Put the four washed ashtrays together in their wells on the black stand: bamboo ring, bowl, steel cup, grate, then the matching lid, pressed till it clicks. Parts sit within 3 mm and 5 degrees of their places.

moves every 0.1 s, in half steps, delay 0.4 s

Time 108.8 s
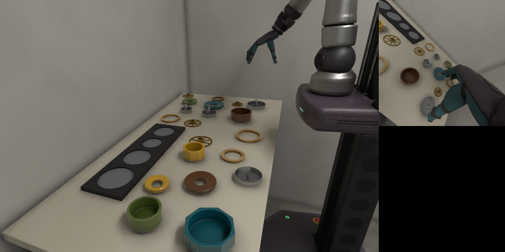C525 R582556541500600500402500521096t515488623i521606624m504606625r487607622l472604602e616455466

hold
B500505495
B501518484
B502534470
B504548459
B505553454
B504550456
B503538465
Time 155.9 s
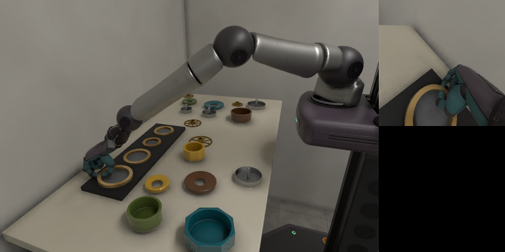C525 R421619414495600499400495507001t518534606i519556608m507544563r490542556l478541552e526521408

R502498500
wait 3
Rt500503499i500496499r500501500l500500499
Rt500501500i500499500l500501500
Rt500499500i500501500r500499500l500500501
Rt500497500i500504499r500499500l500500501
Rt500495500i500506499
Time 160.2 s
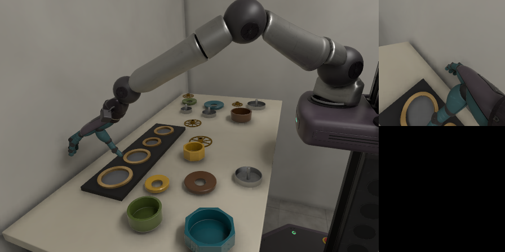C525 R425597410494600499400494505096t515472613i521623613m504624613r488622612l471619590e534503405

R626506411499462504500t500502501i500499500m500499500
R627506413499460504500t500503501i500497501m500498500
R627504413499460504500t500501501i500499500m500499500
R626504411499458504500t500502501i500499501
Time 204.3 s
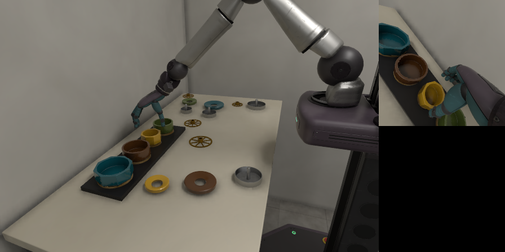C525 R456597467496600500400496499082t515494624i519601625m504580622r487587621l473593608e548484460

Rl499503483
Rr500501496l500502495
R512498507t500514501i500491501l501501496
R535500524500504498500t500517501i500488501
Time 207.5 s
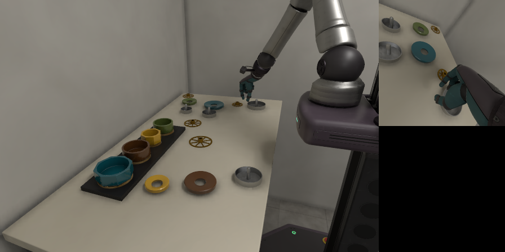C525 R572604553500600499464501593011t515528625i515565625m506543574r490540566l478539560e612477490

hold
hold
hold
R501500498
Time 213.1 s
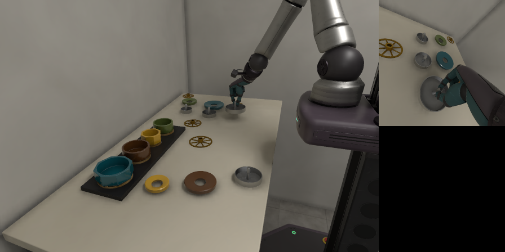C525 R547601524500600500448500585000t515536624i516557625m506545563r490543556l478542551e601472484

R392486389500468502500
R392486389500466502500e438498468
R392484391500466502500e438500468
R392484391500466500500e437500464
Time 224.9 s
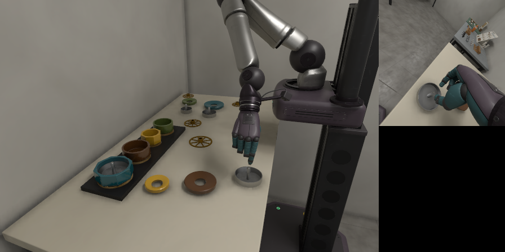C525 R541601407500600500473500404011t515528624i515565625m506543575r490540566l479539559e537489498

R499530502
R499546502
R499554502
R502548500
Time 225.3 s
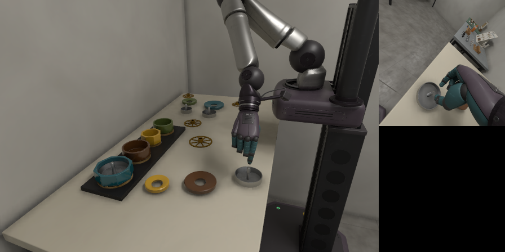C525 R540601407500600500473500404011t515528624i515565625m506543575r490540566l479539559e537489498

R502538501
R504524501
R502512501
hold
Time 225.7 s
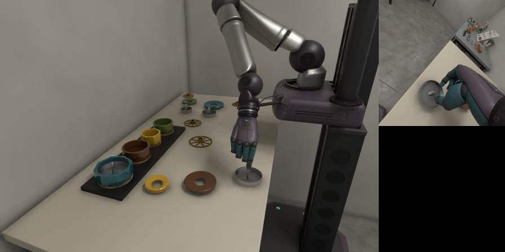C525 R540609407500600500473500404011t515528624i515565625m506543575r490540566l479539559e530500500

Rt500505500i500495500
hold
Ri501495500
Rt500504500i501495500
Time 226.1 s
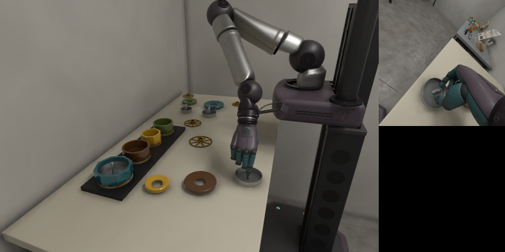C525 R540612407500600500473500404011t515528624i515565625m506543575r490540566l479539559e528504501

Rt500504500i501495500
Ri500495500
Rt500501499i500497499
Rt501507498i501492497m500500498r500500499l500500499
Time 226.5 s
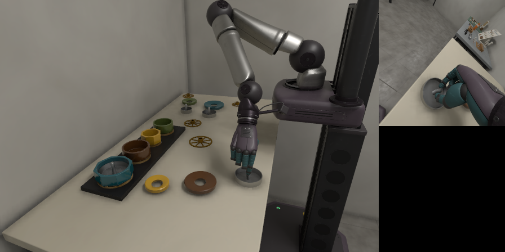C525 R540612407500600500473500404004t515533624i516560625m506544575r490540566l479539559e528504501

Rt501512496i502488495m501500497r500500497l501500497
Rt501515495i502487495
Ri502487495m500500497r500500497
R502488501m500500497r500500497l501500498e505492503
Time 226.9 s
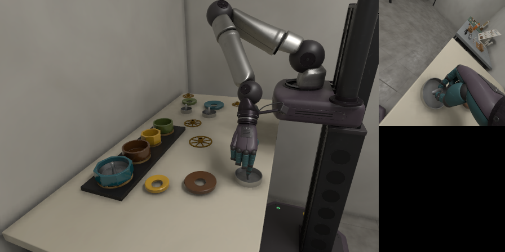C525 R540612407500600500473500404002t515534624i516557626m506544575r490540566l479539559e528504501

R502478501m500500497l500500498
R502464501m500500497r500500497l500500498
R502458501m500500497r500500497l500500498
R504466499
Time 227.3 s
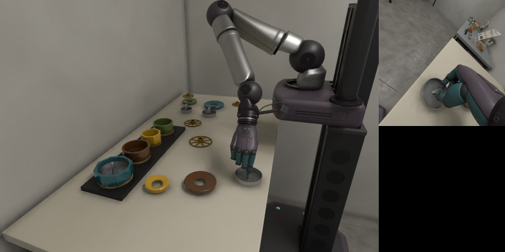C525 R540612407500600500473500404000t515535624i516556625m506544571r490540563l479539556e528504501

Rm500500497r499501498l500501498
R504490499
hold
Rm500501497r500501499l500501499
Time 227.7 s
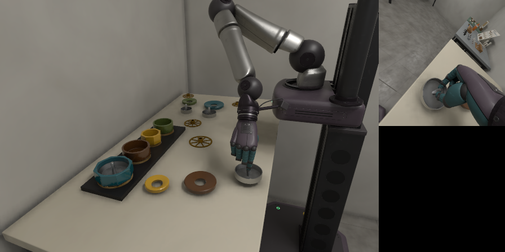C525 R540606407500600500473500404000t515535624i516556625m506544567r491540559l479539553e532497500

R502498501
hold
Rr500501499l500501499
hold
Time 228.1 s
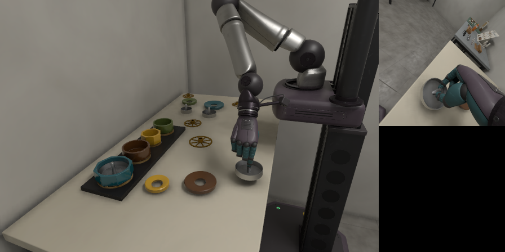C525 R540605407500600500473500404000t515535624i516556625m507544565r490541558l479540552e533495500

R500500502
hold
hold
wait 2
R478494510500504500500
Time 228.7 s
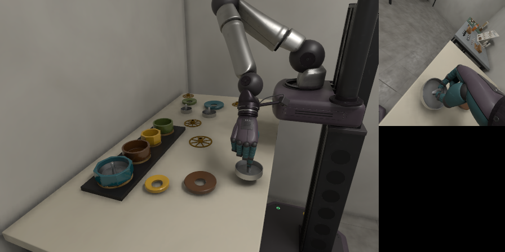C525 R540606407500600500473500404001t515535624i516556625m507545563r490542556l478542551e533495500

R447490519500510500500
R412482534500518500500
R389478544500524500500e546440495
R374474548500530500500
R367472552500534502500
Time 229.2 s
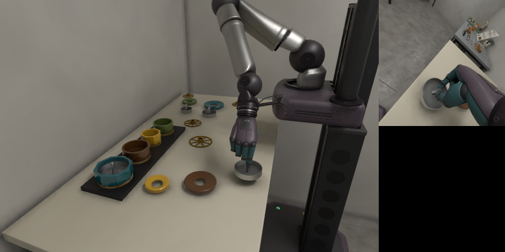C525 R537605408500600500471500404001t515535624i516556625m507545563r490542556l478542551e534494500

R364472550500538502500
R367472552500540502500
R367472552500542502500
R365472552499544502500
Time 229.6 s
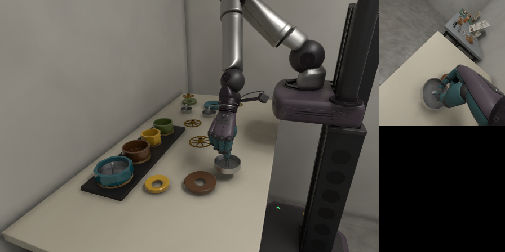C525 R519602415501600501458501409001t515535624i516556625m507545563r490542556l478542551e541484498

R363470553499546502500
R365468552499546502500
R364468550500544502500
R364468550500542502500
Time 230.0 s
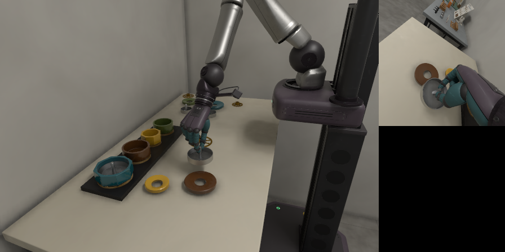C525 R495598424500600500436501423001t515535624i516556625m507545563r490542556l478542551e546476486

R365472552500540502500e487520396
R365476554500538502500e475534409
R368486551500534502500e465548424
R378496547500528502500
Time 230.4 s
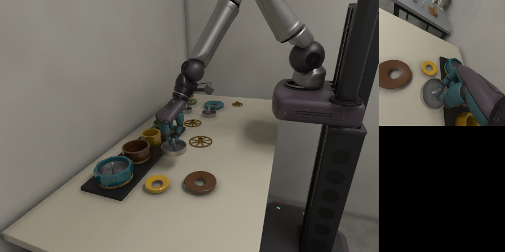C525 R476595431500600500422500438001t515535624i516556625m507545563r490542556l478542551e547474471

R402512539502520501500
R433522529502514500500
R463522517
hold
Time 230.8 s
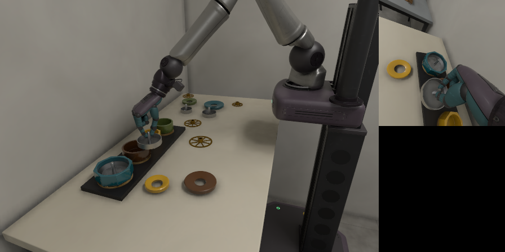C525 R455592438500600500411500454001t515535624i516556625m507545563r490542556l478542551e542480458

hold
hold
R502498501499500502500
hold
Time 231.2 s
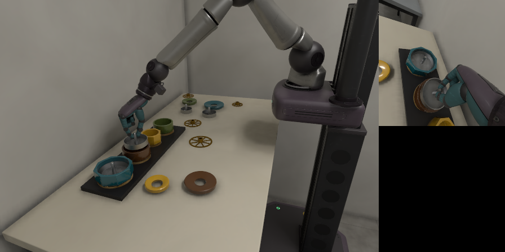C525 R446596442501600500409501459001t515535624i516556625m507545563r490542556l478542551e537487456

hold
hold
R502502500
R502506501
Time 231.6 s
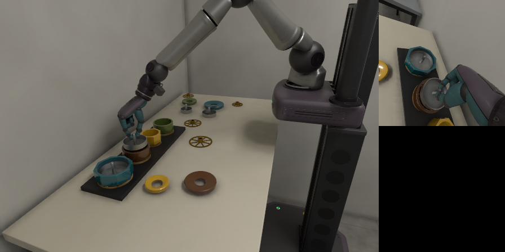C525 R446596442500600500409500459001t515535624i516556625m507545563r490542556l478542551e537487456

R500510502t502514495r500501499
R502516501
R502528501
R502540501
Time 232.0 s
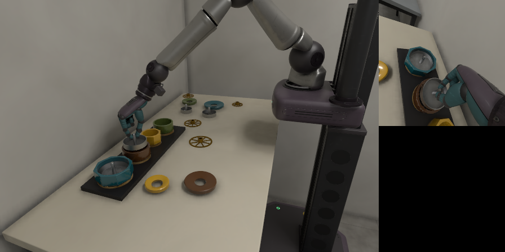C525 R446596442500600500409500459001t515535624i516556625m507545563r490542556l478542551e537487457

R502544501
R502540501
R502526501500500500500
hold
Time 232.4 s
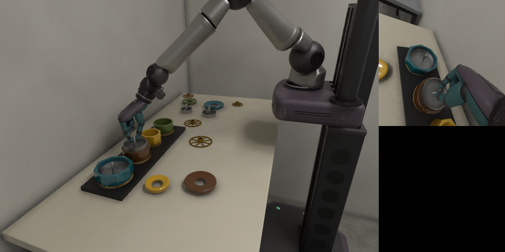C525 R446600442500600500409500459001t515535624i516556625m507545563r490543556l478542551e535489458

R504504499
hold
hold
hold
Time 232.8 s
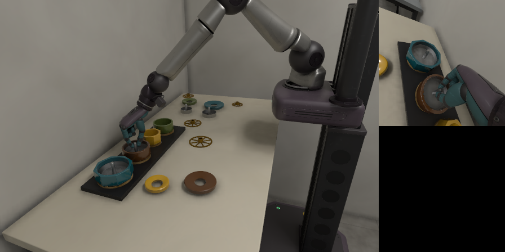C525 R446606442500600500409500459001t515535624i516556625m507545563r490543556l478542551e532492460

Rt501507498i501494498
R502500501t500499500i500499500
Rt500498500i500502500
Rt500496500i499504500
R502498501t500495500i499507500m500500502r500499502l500499501
Rt500495500i499507500m500501504r500498506l501497503
Rt500498500i499504500m500499505r500499504l500499504
Rm500498507r500499503l500499503
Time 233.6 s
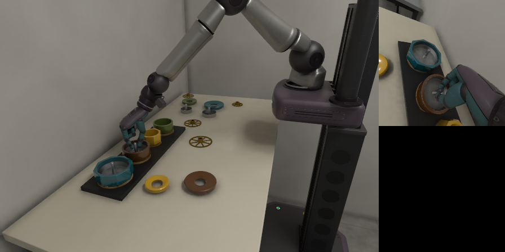C525 R446606442500600500409500459004t515533624i516559625m507545563r490543556l478542551e532492460

Rm500498506r500499505l500499506
Rm499501504
R502484501m500500502r500500504
R502460501m500500502
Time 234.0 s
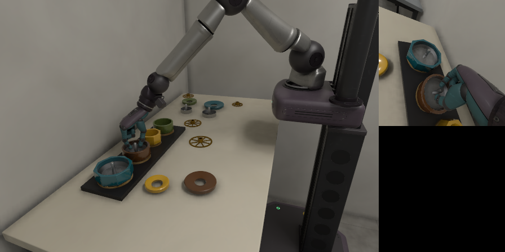C525 R446606442500600500409500459010t515529624i515565625m507544569r490541561l478540555e532492460

R512444514500502500500t500499501i500501500m500500502r500500501
R530442536500506500500m500500502
R552456568500512500500t500499500e539444532
R574474597500520500500e542442560
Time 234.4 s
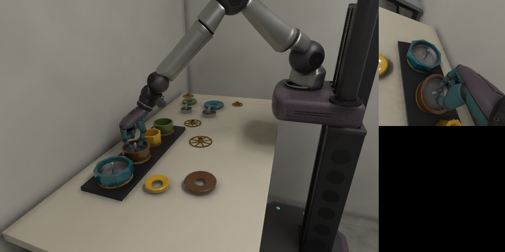C525 R446604442500600500409500459010t515529624i515565625m507544573r490540565l478539559e533491460

R588490612500524500500
R594500621500530500500
R591506618500530500500
R585510609500530498500
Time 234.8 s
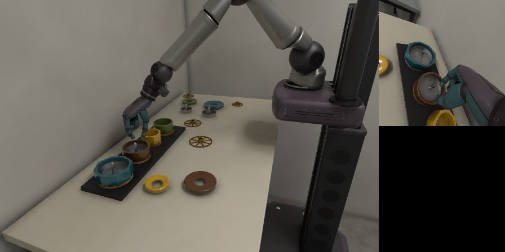C525 R451597450500600500407500464012t515528624i515566625m507543574r490540566l478539559e539483463

R578510598500528498500
R578510598500530498500
R584508605500534500500
R591508616500538500500
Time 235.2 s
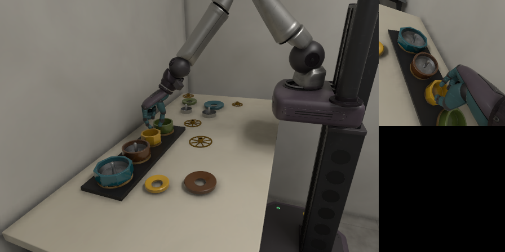C525 R465597468499600500402499479012t515528624i515566625m507543574r490540566l478539559e545476485

R594508623500542500500
R595510625500542500500
R597512626500542500500e579502579
R597512626500542500500e582504572
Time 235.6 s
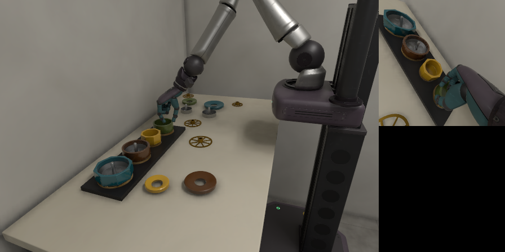C525 R477599484500600500400500497012t515528624i515566625m507543574r490540566l478539559e554477509

R597512626500540500500
R597512624500538500500
R597512624500536500500
R596512622500534500500e587504544
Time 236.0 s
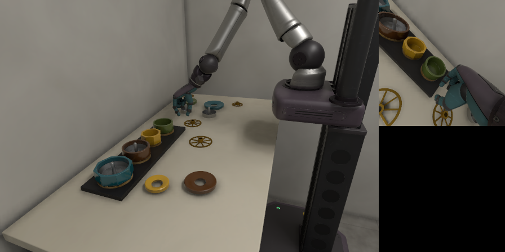C525 R492601504500600500402500519012t515528624i515566625m507543574r490540566l478539559e567478522

R594512621500530500500e588506540
R585510609502524500500e580508534
R570510590502518500500
R550506562502512500500
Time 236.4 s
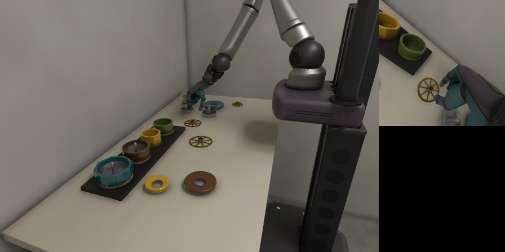C525 R507603523500600499408500538012t515528624i515566625m507543574r490540566l478539559e580478530

hold
R514500515
hold
hold
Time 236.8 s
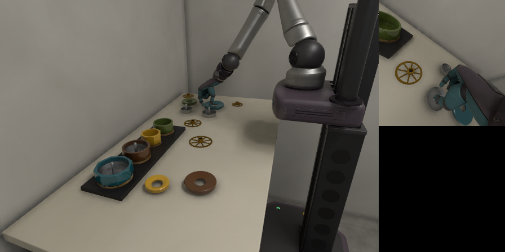C525 R519605539500600500413500549012t515528624i515566625m507543574r490540566l478539559e591479535

hold
hold
hold
hold
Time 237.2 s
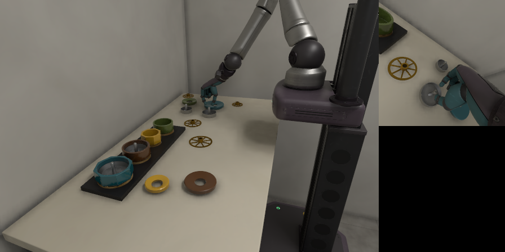C525 R520605540500600500413500550012t515528624i515566625m507543574r490540566l478539559e593479535

R501498496
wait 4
R501516498
R501532498
R502542500
R502540500
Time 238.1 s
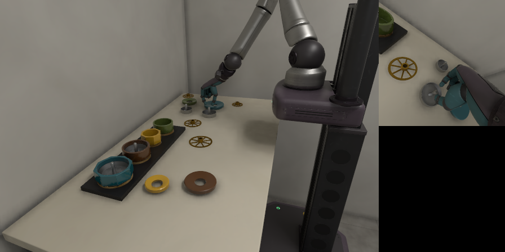C525 R520605540500600500413500550012t515528624i515566625m507543574r490540566l478539559e593479535

R502528500
hold
hold
Rt500504500i500495500
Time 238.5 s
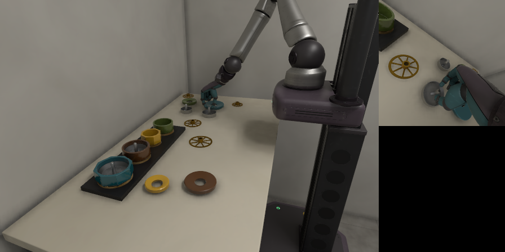C525 R519610540500600500413500550012t515528624i515566625m507543574r490540566l478539559e592484540

hold
Rt500504500i500494500
Rt500504500i501494500
Ri501494500
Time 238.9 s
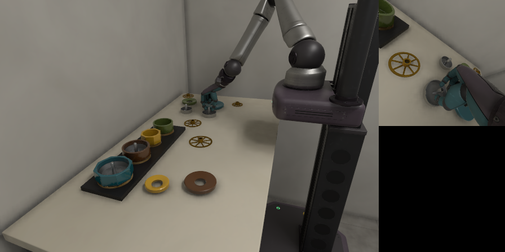C525 R520612540500600500413500550011t515528624i515565626m507543574r490540566l478539559e592487542

Rt500503500i501494500
Rt500499500i500498499
Rt501505499i501494498m500500499
Rt501511497i501490496m500500497r500500497l501501498
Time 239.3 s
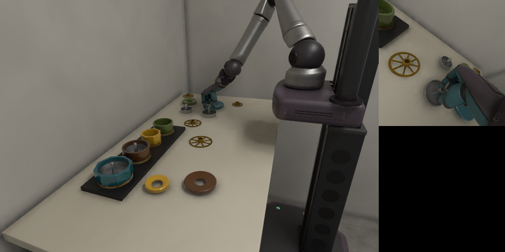C525 R520612540500600500413500550003t515533624i516558626m507544574r490540566l478539559e592487542

Rt501515495i502487495l501501497
Rm500500497
R501488498t502514495i503486495m500500497r500500497l501500498
R502478500m500500497l500500498
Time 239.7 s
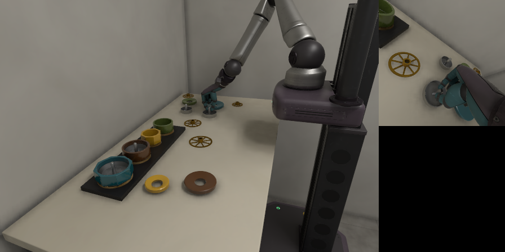C525 R520612540500600500413500550001t515533624i516556625m507544573r490540565l478539559e592487542

R502464500i502486495m500500497r500500497l500500498
R502458500t502513496m500500497r500500497l500500498
R501466498
R500478498m500500497r499501497l500501498
